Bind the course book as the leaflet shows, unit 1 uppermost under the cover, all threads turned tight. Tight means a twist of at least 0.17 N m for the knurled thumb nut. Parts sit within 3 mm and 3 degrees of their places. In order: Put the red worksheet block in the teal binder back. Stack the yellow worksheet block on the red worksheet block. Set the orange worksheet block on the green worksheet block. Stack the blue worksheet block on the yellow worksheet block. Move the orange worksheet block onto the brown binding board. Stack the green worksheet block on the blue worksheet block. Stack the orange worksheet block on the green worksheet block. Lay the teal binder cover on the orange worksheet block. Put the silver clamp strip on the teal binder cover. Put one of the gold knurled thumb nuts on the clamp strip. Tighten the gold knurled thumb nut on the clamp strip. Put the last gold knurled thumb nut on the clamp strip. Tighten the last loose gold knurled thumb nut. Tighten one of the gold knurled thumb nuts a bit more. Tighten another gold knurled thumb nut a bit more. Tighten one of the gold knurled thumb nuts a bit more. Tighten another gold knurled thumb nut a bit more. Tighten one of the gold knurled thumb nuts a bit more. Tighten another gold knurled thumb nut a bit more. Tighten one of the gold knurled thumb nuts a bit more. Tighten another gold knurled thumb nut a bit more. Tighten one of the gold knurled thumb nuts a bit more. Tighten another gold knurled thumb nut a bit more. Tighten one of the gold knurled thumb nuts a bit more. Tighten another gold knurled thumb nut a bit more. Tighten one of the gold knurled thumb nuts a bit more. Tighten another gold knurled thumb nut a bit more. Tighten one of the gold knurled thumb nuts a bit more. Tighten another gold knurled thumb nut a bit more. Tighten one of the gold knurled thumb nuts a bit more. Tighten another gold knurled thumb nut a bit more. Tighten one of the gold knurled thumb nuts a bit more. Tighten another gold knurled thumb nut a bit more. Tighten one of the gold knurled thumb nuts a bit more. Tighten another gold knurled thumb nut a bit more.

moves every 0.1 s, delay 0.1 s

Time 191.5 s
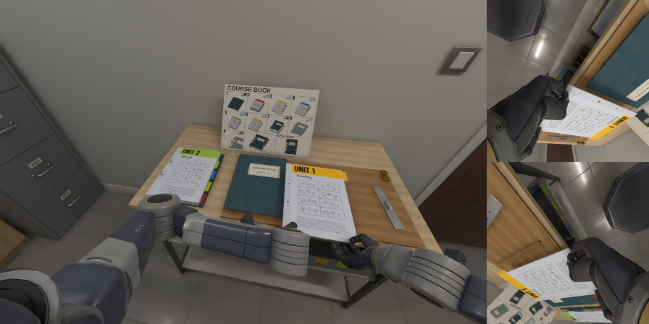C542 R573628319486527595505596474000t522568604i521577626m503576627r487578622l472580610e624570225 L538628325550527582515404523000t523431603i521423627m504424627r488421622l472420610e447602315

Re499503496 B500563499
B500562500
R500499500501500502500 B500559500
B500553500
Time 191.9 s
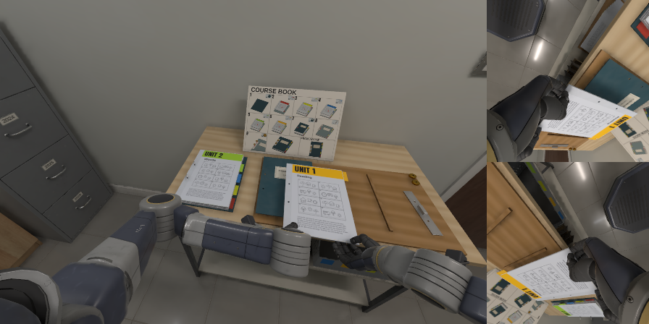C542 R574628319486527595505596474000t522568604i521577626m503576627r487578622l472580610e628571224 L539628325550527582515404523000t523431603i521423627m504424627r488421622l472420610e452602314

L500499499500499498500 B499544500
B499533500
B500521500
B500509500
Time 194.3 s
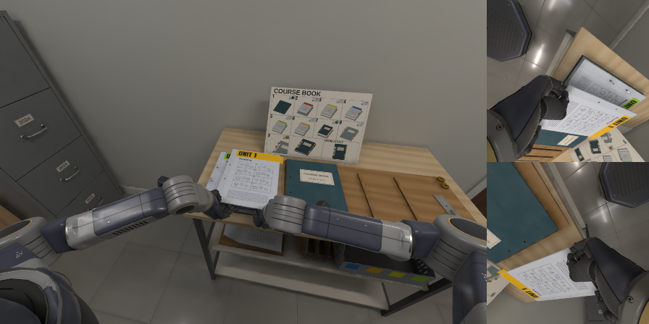C542 R515629349485530594504595470000t522568604i521577626m503576627r487577622l472580610e589587291 L480628355549531581514405528000t523431603i521423627m504423627r488421622l472420610e393592287

R477505511 L477505512r500503499e492498487
R486505507 L486506507r500505498e496499492
R493504504 L493504504r500507498e500502496
R497502501 L497502501r500508498e501502498
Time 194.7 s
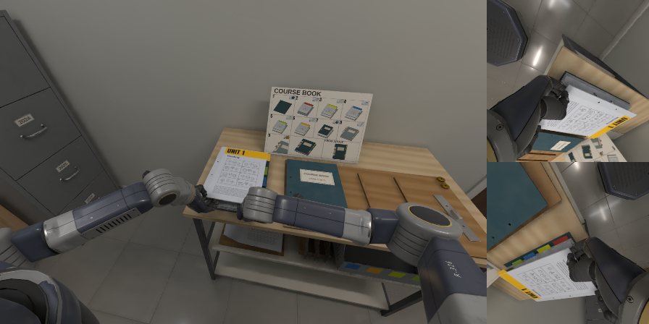C542 R506632353485530594503595470000t522568604i521577626m503576627r487578622l472580610e582588295 L471631360549531582514405528000t523431603i521423627m504423627r487420621l472420610e390591283

Lr500509499e501502500
L501499499
R501499499
R501499499500500501500
hold
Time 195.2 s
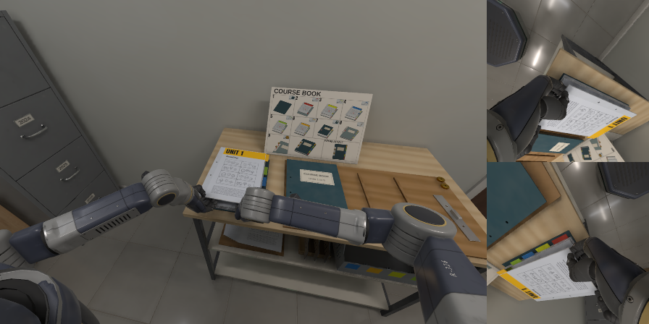C542 R505632354485530594503595470000t522568604i521577626m503576627r487577622l472580610e582588295 L470631361549531582514405527000t523431603i521423627m504423627r487420621l472420610e390591283

L502499499
L503499498
hold
hold
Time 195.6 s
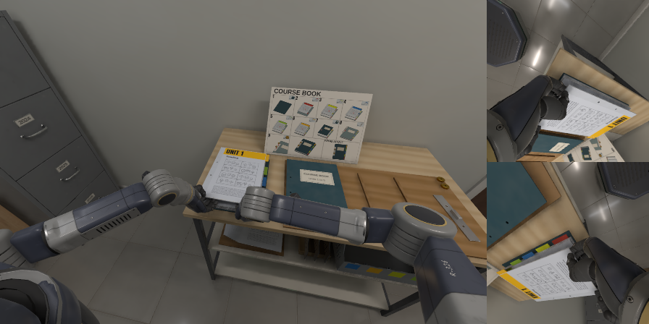C542 R505632354485531594504595469000t523568604i522577626m503576627r487577622l472580610e582588295 L471631361549531582514405528000t523431603i521423627m504423627r487421621l472420610e390591283

hold
R501498498501499500500 L503499498500499497500
R502498498501499499500 L504500497500499496500
hold
hold
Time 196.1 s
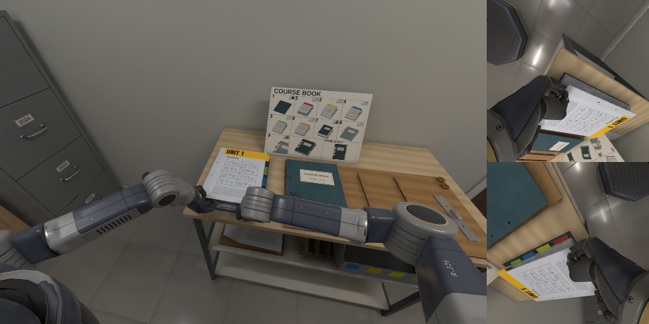C542 R506632354484531594505595469000t523568604i522577626m503576627r487577622l472580610e582587295 L471632360549530582512405528000t523431603i521423627m504423627r487420621l472420610e390592282

L502499498
hold
hold
R500499499500500500500 L502500498
R500500499 L502501498499499498500
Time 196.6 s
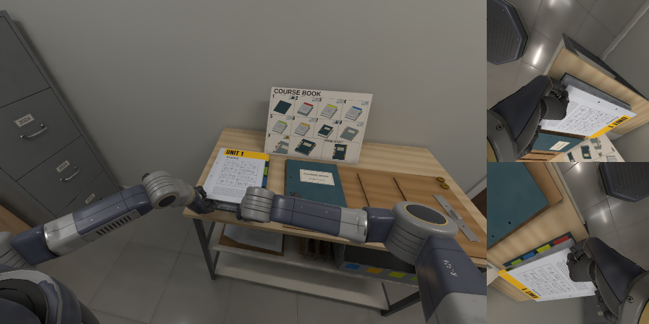C542 R506632354484531594506595469000t523569604i522577626m503576627r487577622l472580610e582587295 L471632360549530582512405528000t523431603i521423627m504423627r487420621l472420610e390592282

R500500500498500501500 L502501499498499498500
R500501500497500502500 L502500500497500499500
R500500500497500502500 L502500500496500499500
R500500500497500502500 L502500500496500499500
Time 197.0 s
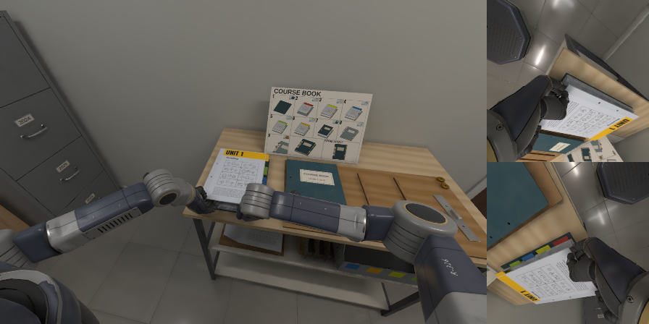C542 R506633354484535592506594466000t523569603i522577626m503576627r487577622l472580610e581587295 L471633360549533581512406532000t523431603i522423627m504423627r487420621l472420610e390591283

R500500500497500502500 L502499500496500499500
R499500500497500502500 L502499500497500500500
R499499499498500502500
Lr501503500
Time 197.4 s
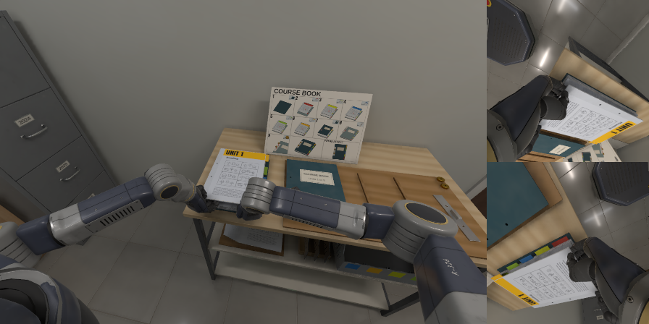C542 R506633354484539591505592461000t523569603i522577626m503575627r487577622l472580610e581587296 L471633361548538579513408536000t523431603i522423627m504424627r487420622l472420610e391590286

Lr501504500
Lr501506500
Lr500508499
R500498498503500501500 L502499498502499498500r500509499
R500497497505500500500 L501498497505499498500r500511498
R499496496506500500500 L501497497506500498500
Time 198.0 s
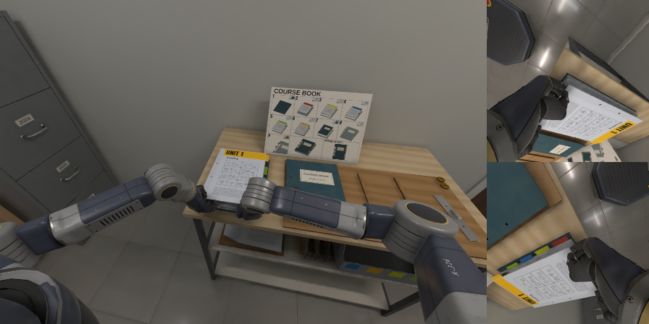C542 R506633354484538591505593463000t523569603i522577626m503575627r487578622l472580610e582587295 L471633360548537579513407535000t523431603i522423627m504423627r488420622l472420610e391590285

R499496497506500500500 L501496497506500497500
hold
R500499498502500501500 Lr500501500
R500499498 L502499499501500499500r500502499
